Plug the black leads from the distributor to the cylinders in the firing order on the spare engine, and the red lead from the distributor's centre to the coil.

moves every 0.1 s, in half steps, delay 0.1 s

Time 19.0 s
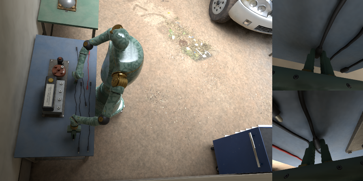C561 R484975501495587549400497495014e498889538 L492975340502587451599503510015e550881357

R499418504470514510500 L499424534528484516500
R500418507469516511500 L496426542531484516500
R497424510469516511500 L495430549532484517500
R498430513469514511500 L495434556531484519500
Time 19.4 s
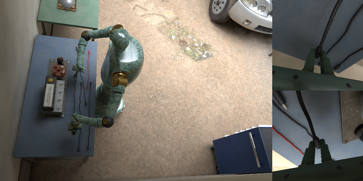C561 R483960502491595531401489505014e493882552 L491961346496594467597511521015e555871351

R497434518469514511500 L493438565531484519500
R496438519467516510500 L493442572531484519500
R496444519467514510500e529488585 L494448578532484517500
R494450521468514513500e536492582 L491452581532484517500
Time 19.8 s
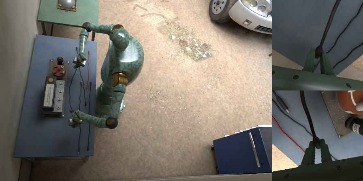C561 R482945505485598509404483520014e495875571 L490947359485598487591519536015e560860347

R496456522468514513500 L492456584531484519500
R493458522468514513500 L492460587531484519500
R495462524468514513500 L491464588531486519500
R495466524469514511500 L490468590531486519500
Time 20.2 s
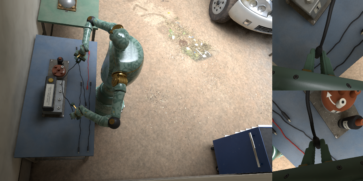C561 R481935510475596487408481535014e503873588 L488937377472596507583521551015e563853346

R493470525469514511500 L490470586531484519500
R493474525468514513500 L490474583531484519500
R494478528468514513500 L492478580531486519500
R494482528468514513500 L492480574531486519500
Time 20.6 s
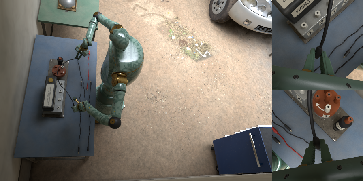C561 R479927516463586466416484551014e520870605 L485930398456586526572518567015e564853346

R494484528468514513500 L492484567531486519500
R492486524468514513500 L490486563530486517500
R482490514468514513500 L486488562530486517500
R470492500468514513500 L479490564530484517500
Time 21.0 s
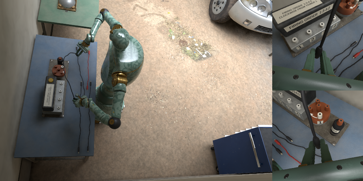C561 R478924521452574453423489562014e530867612 L484927411443573537564511576015e564857346

R449494469472512511500 L463496572528486516500
R429496441477510510500 L448500579522488514500e478606539
R418500426485508506500 L442506577513492510500e464602548
R419504421490506503500 L440510573508496506500e456590555
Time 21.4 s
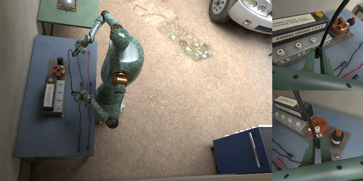C561 R467923515441559444429497571014e530874609 L476927427431558543554502584015e562875352

R420506420 L442514569505498504500e450578560
R422508421499500502500 L444520568500498503500e446566562
R424514422 L440528565e442558567
R425520423 L437536563
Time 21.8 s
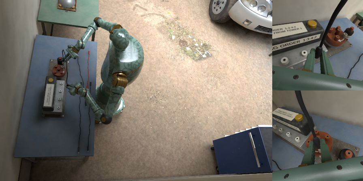C561 R449925498439555443431499573014e515883593 L463930443428554544552500585015e551893365

R432528431 L438546556
R443532439 L445552546
R461530458 L463546529
R480526477 L481536516
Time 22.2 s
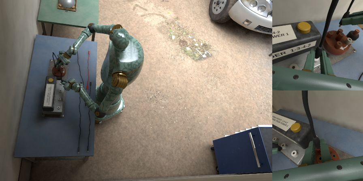C561 R434931483439555443431499572014e504887576 L450939456428554544552500585015e540902379

R493514492 L494520505
R500504497
hold
hold
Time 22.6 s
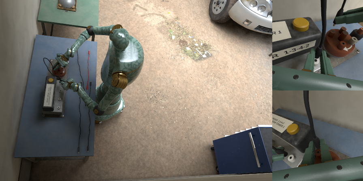C561 R431935481439555443431499572014e503888571 L448944458428554544553500585015e539904383

hold
hold
hold
hold
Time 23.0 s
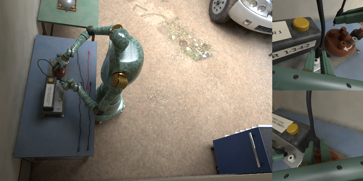C561 R431935480439555443431499572014e503888571 L448944458428554544553500585015e539904383

hold
hold
hold
hold
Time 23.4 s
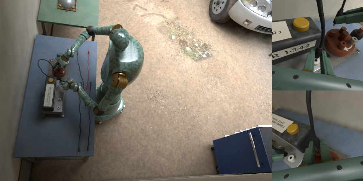C561 R431935480439555443431499572014e503888571 L448944458428554544553501585015e539904383

hold
hold
hold
hold
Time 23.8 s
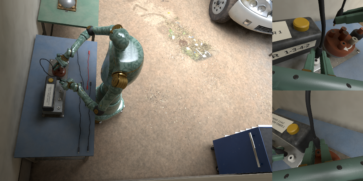C561 R431935480439555443431499572014e503888571 L448944458428554544553501585015e539904383

hold
hold
R504502501e499498502 L502502501
R508504499e502502501 L502506501
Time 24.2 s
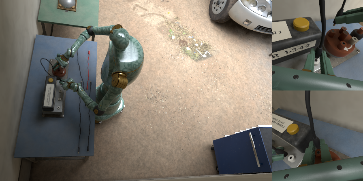C561 R431935480439555443431499573014e503888571 L448944458428554544553501585015e539904383

R511508498e507508500 L502512504
R513512500498502499500e510512500 L504516505
R509514502e508510499 L503516502
R503512500 L502514501
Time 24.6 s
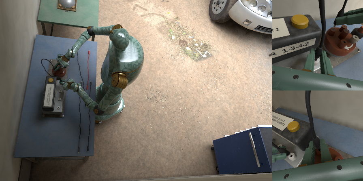C561 R433937480439555443432500573014e504890571 L448947459428554544553501585015e539905384

R501512498 L500512500
R500514500 L500512500
R502510501 L502510501
R502510501 L502510501
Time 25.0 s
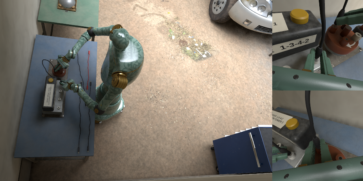C561 R433940480439555443432500573014e505891571 L448950459428554544553500585015e540906386

L501510498
hold
hold
hold
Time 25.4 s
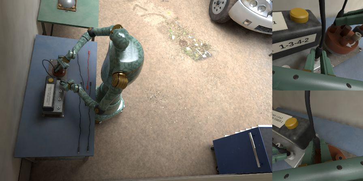C561 R433941480439554443432500573014e505892570 L448950459428553544553500585015e540906386

R503510500 L500512500
R503518500 L500518500
R503522500 L500522500
R502526501 L500528500498500496500
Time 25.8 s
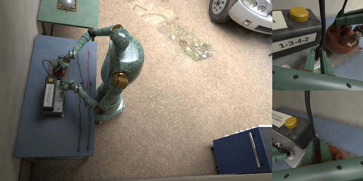C561 R433941480438553443432499573014e506892570 L448951459427553544552501585015e540906386

R502530501 L500532500
R503530500 L500536500
R503530500
R503528500
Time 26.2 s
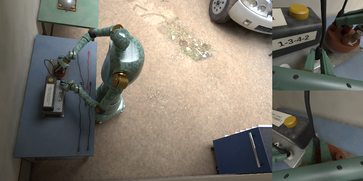C561 R433942480437552442432499573014e507893569 L448952459427552544552501585015e541907387

R503520500 L500518500
R503510500 L500510500
R502502501 L500502500
R502496501 L500496500
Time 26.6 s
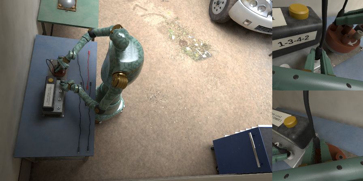C561 R433942480438554443432500573014e506893570 L448953459428554544553500585015e540907386

R502494501 L500494500
hold
hold
hold
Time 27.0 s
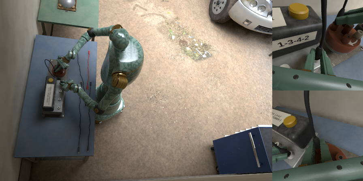C561 R433942480439555443432500573014e505892570 L448953459429555544553500585015e540906386

hold
hold
hold
hold
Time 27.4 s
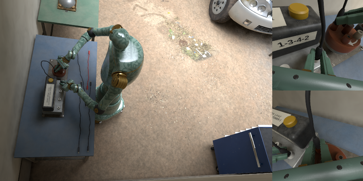C561 R433942480439555443432500573014e505892570 L448952459429555544553500585015e540906386

hold
hold
hold
hold
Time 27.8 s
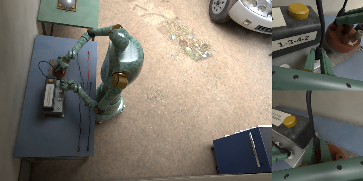C561 R433942480439555443432500573014e505892570 L448952459429555544553500585015e540906386

hold
R503496500 L501496498
R503500500499500502510 L501500498500500503510
R502500501499500502509 L501500498500500503509
R503504502
hold
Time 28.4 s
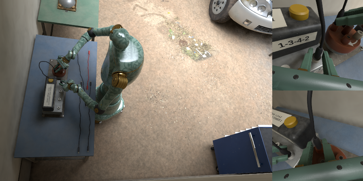C561 R433942480439555443432500573023e506892570 L448952459429554544553501585024e540906386

hold
L502500501
hold
hold
R510492507 L512492494
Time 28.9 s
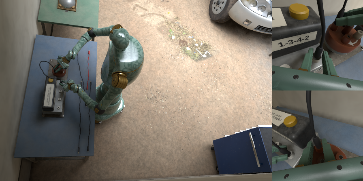C561 R433942480439555443432500573023e506892570 L448953459428554544553501585024e540907387

R520484517 L524484488
R531474529506498499500 L537476478495502496500
R537472538512494497503 L545472474489504492503
R533482540522488494500 L543480477484508485500
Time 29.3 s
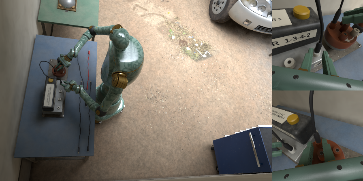C561 R438938485440557444431498572023e507891575 L454949455430557543553502585026e543905382

R527494541530486490503 L534492481477510480500
R520502543531484489500e470436523 L532500481473512479500
R521506549531484489503 L536502479473514479504
R523508555534484488500 L539502479473514479500
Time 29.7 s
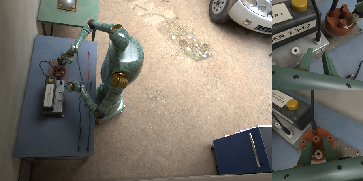C561 R444938494450571451423489563031e504880583 L462947451442572537560508579031e540898375

R524510558534484488500 L541504479473512479503
R523512563534482488500 L543506477473512479500
R524516568534482488504 L542506474473512479500
R524518571533484490500 L542508474471512478500
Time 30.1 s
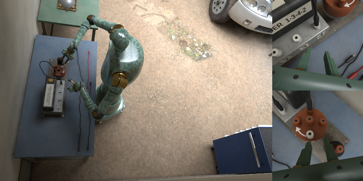C561 R449940507462586465415482549035e501870587 L471948446456586526569514571034e536893372

R524518574533484490500 L547510475471512478500
R523520575534484488500 L547510475473512479500
R524522578534484488500 L545512474474512478503
R522524580534484488500 L546514472473512477500
